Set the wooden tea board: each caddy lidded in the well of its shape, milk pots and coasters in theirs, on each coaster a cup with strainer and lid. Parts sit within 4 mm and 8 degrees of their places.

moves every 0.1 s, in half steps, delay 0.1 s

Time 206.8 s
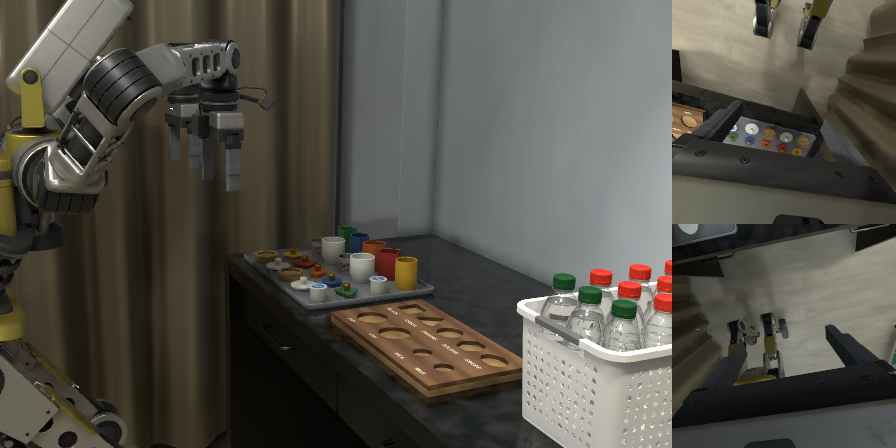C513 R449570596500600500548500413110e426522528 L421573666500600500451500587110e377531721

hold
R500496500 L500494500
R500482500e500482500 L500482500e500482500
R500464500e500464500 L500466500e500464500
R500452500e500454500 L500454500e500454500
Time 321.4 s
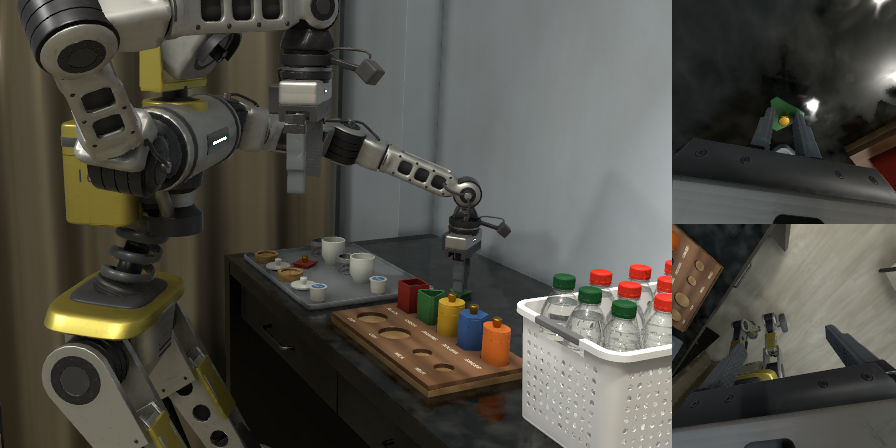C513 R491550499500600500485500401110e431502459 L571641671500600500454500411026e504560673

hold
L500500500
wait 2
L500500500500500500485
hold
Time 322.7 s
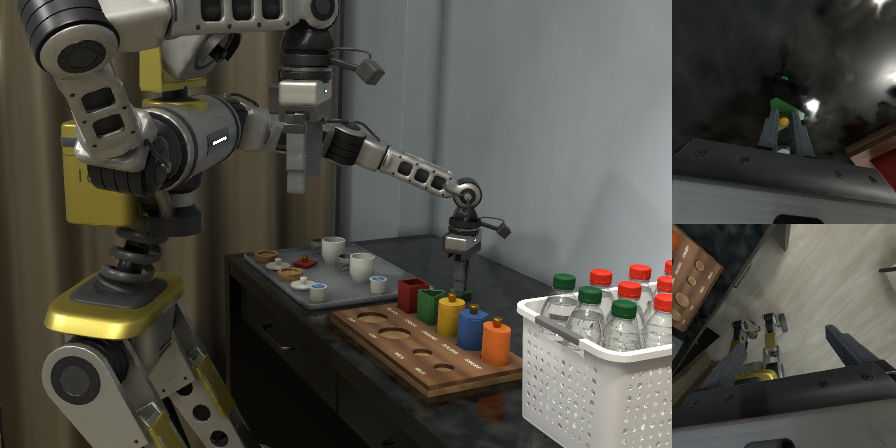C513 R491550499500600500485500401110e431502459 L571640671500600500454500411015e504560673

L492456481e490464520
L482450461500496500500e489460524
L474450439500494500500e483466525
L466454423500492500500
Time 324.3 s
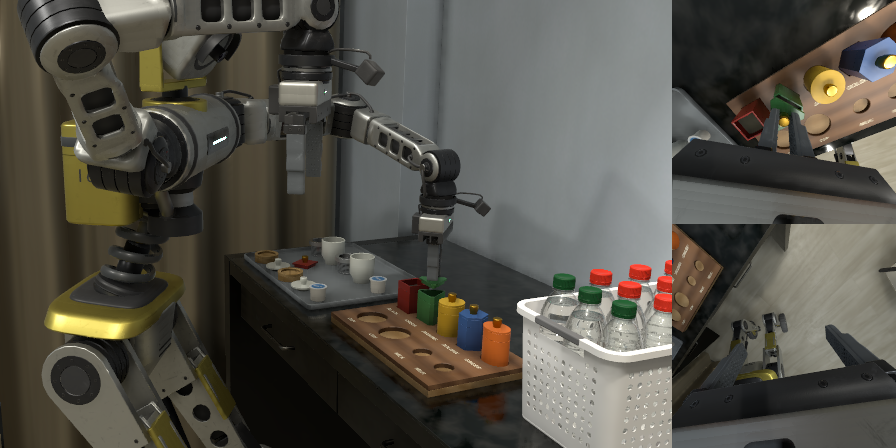C513 R491550499500600500485500401110e431502459 L549619619500600500470500405015e505547673

hold
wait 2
L500506500500498500500
L499510502
L500512500
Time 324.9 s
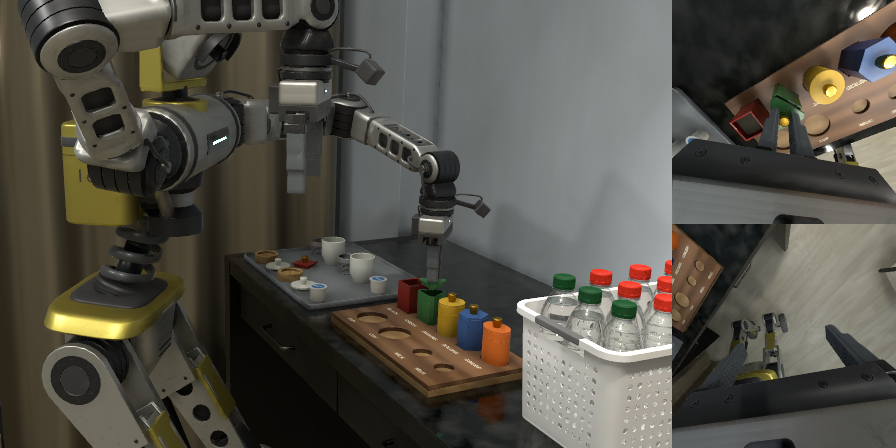C513 R491550499500600500485500401110e431502459 L549619618500600500471500404015e505547673

L500514500
L498514499
L499512502
L500510500
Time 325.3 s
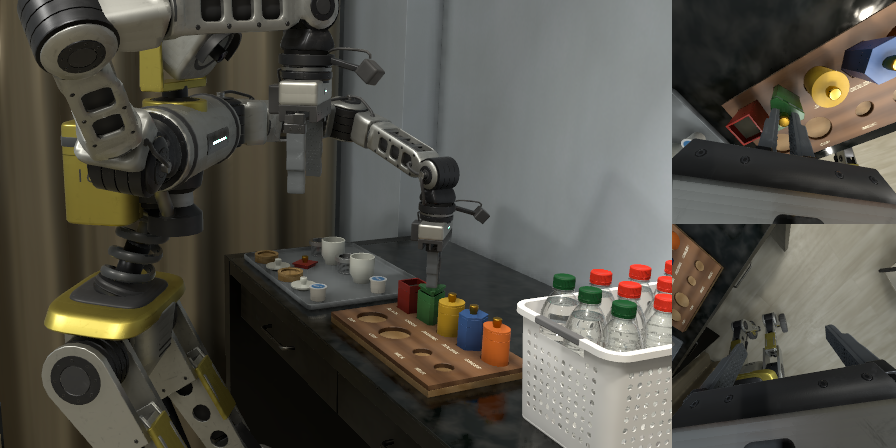C513 R491550499500600500485500401110e431502459 L549622618500600500471500404015e505548673

L500508500
hold
hold
hold
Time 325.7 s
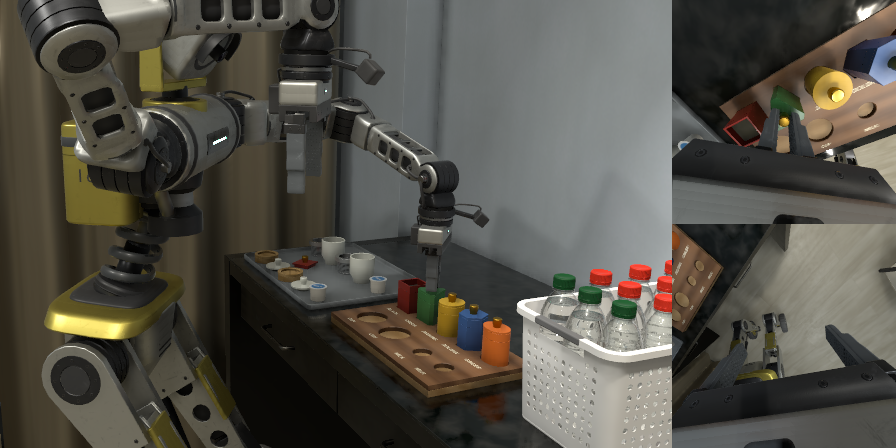C513 R491550499500600500485500401110e431502459 L548623618500600500471500404015e505549673

L500500500500500500511
hold
hold
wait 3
L500480500
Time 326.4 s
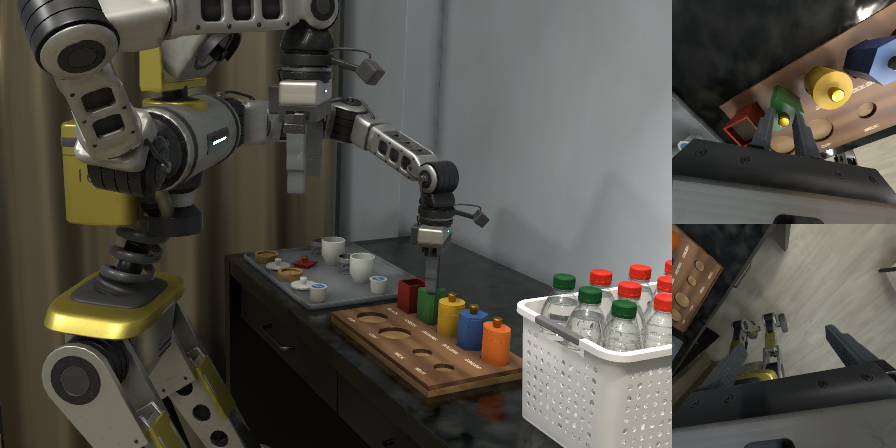C513 R491550499500600500485500401110e431502459 L548623618500600500471500404026e505549673

L498462506
L485458526
L469466547
L456480567
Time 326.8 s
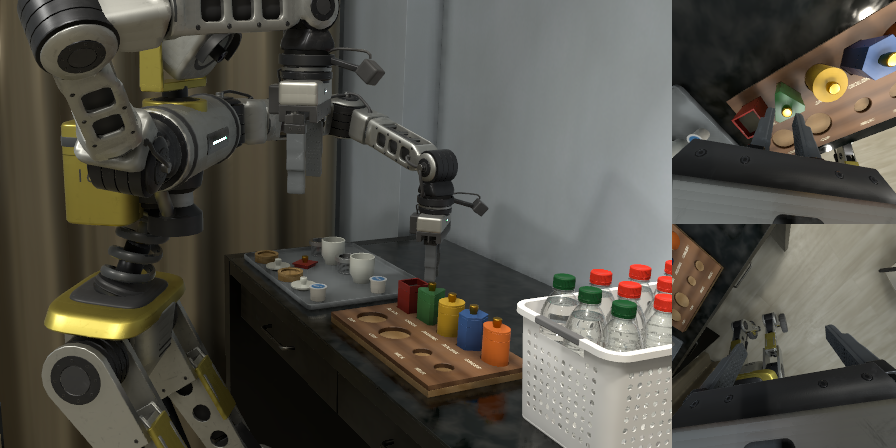C513 R491550499500600500485500401110e431502459 L546616622500600500471500404026e501546679

L448496581
L444506586
L444510586
L444512586
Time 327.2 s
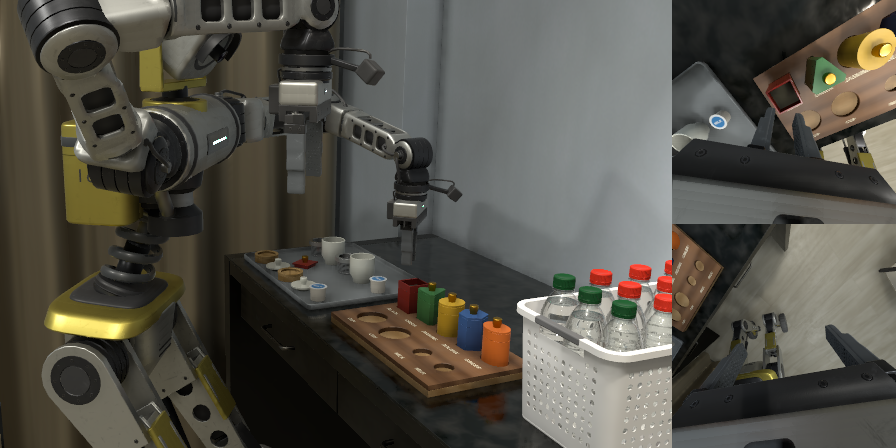C513 R491550499500600500485500401110e431502459 L535615639500600500471500404026e484546693

L443514587
L443514587
L444512586
L447512585
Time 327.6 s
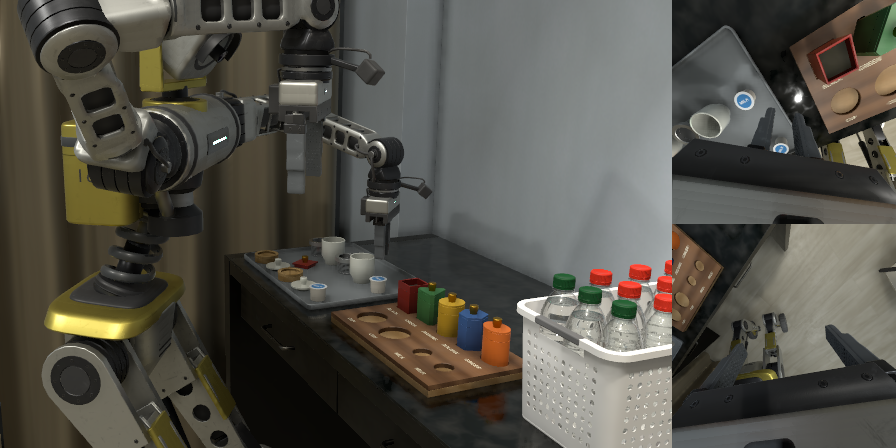C513 R491550499500600500485500401110e431502459 L522618658500600500471500404026e463548701

L444512586
L444512586e407508506
L444512586e409508503
L446512587e417508496
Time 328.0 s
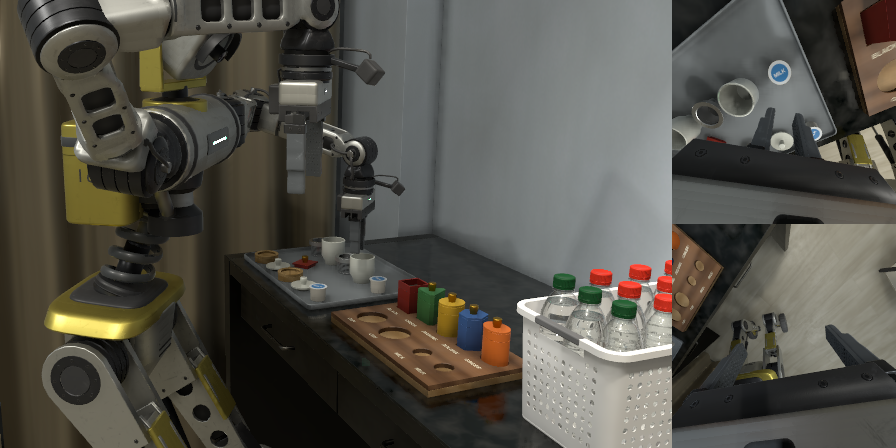C513 R490550499500600500485500401110e431502459 L510621677500600500471500404026e443549703

L444512586
L445512584
L446512587
L446512587
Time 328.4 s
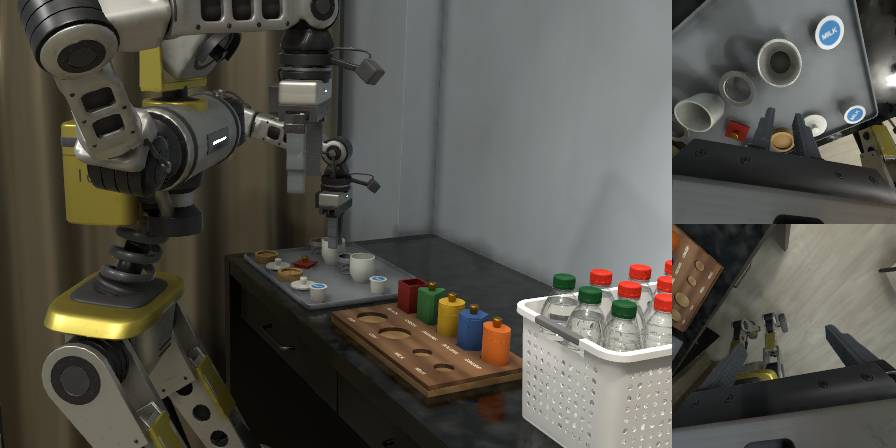C513 R491550499500600500485500401110e431502459 L498623695500600500471500404026e427549701

L445512584e453502486
L450514575e466506489
L458518564e476502492
L471518548e486504495
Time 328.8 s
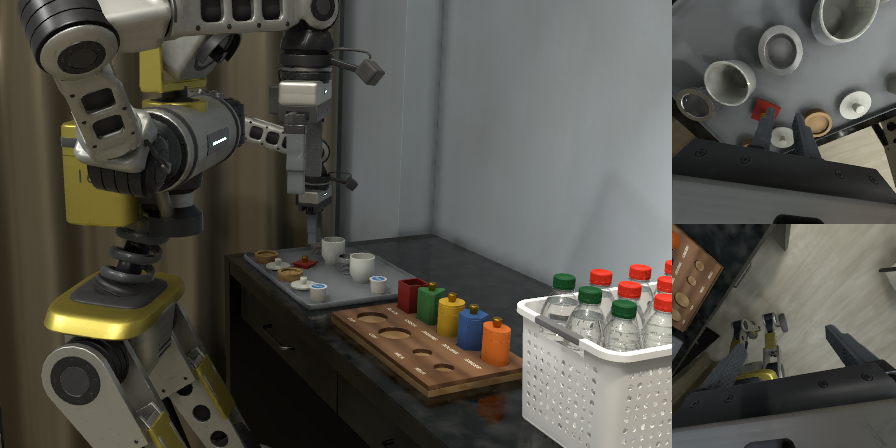C513 R490550499500600500485500401110e431502459 L487626713500600500471500404026e419549699

L480518533
L491512515
hold
hold
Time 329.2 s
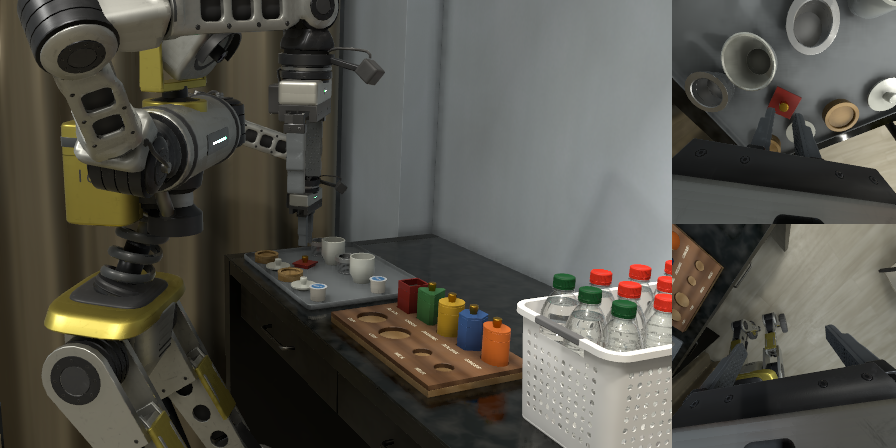C513 R491550499500600500485500401110e431502459 L483629719500600500471500404026e418550698

hold
hold
L500514500
L500528500
L502536501
